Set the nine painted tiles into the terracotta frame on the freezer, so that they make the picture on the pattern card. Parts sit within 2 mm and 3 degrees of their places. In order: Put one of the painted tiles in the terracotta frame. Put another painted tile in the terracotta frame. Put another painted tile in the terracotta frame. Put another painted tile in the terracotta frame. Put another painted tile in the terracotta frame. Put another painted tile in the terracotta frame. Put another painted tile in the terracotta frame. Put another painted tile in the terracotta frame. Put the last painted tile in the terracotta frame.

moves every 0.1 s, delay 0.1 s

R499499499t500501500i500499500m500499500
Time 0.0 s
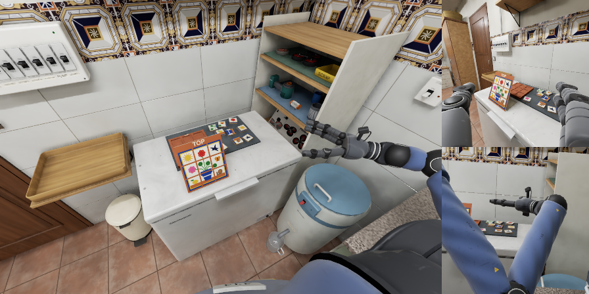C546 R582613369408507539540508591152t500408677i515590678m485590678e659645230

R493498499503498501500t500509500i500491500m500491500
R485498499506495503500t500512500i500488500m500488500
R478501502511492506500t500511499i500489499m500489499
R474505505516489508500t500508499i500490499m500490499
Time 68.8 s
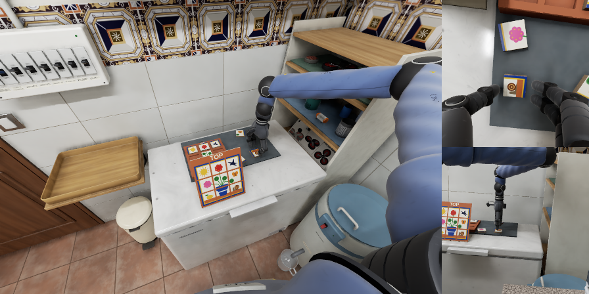C546 R550678419500600500463500593060t500458677i515541678m485541678e633555362

R500498499
R500498498500500500500
hold
hold
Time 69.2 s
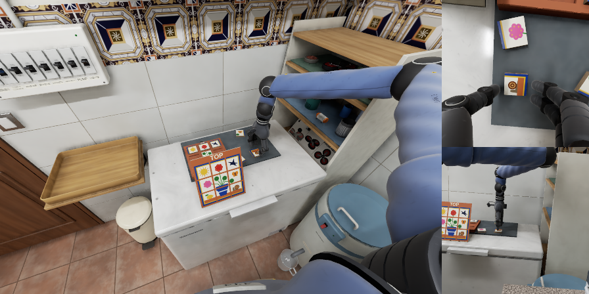C546 R551678419500600500463500593060t500458677i515541678m485541678e634555362

hold
R498505499
R498512499
R499515499
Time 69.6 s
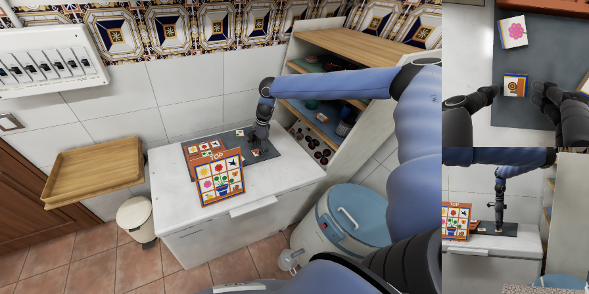C546 R550681419500600500463500593060t500458677i515541678m485541678e633556363

R499513499501500500500t500504500i500496500m500496500
R500509499t500505500i500495500m500495500
R500504499t500505500m500495500
R499501499t500501500i500499500m500499500
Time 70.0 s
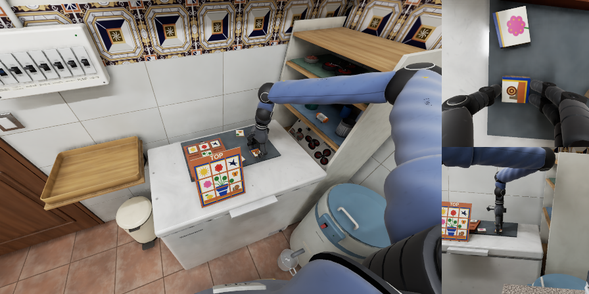C546 R550685420500600500463500593054t500461677i515537678m485538678e633559363

Rt500504499i500498500m500498500
Rt500507498i500495499m500495499
Rt500508498i500494499m500494499
R499501498t500508499i500494499
hold
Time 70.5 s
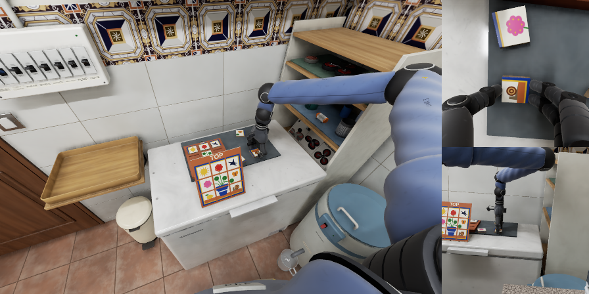C546 R550685420500600500463500593051t500463676i515537678m485537678e633559363

Rm500494499
R499497498i500494499
R499493498
R499486499
R499480499500499500500
R496478497500494500500
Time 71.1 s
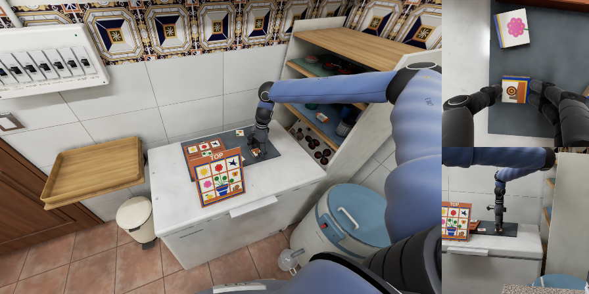C546 R550682419500600500463500593051t500463676i515537678m485537678e634557362

R492479495500486500500
R488483494500478499500e494489505
R484489493500471499500e490490507
R480494492499465500500e488494508
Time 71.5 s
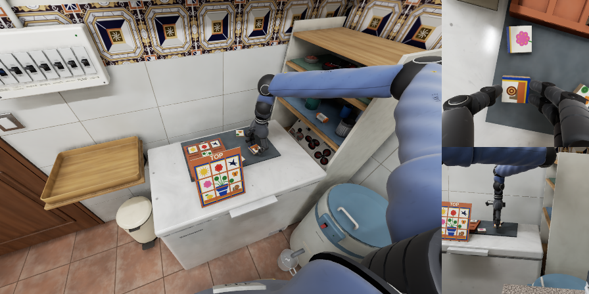C546 R547675418500600501441500581051t500463676i515537678m485537678e632552364

R479497491499461500500e488496508
R479498491500460500500e487496508
R478498491500461500500e485496509
R478497490500460500500e484496509
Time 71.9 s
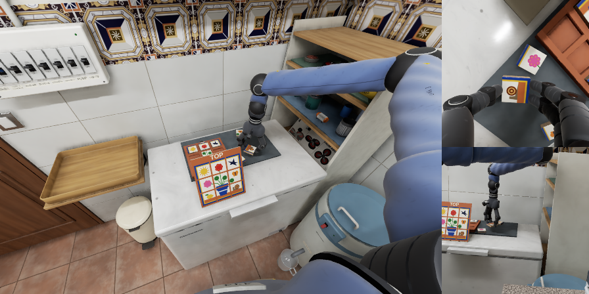C546 R538673415500600500406500535051t500463676i515537678m485537678e626549367

R479498490500460500500e483494509
R478499490500460500500
R478498491500460500500
R478499490500460500500
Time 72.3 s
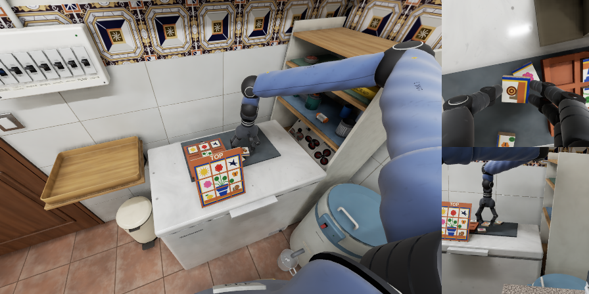C546 R529674411500600500403500476051t500463676i515537678m485537678e619547371

R479498491500460500500e483494508
R478498491500460500500e483492508
R478497491500460500500e481493508
R479499490500460500500e483493507
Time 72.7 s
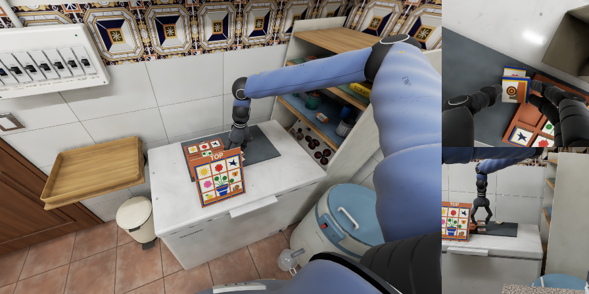C546 R520674407500600500434500425051t500463676i515537678m485537678e611543375

R479499491500460501500
R479501490500460500500
R479503490500461500500
R480504491500465500500e481496507
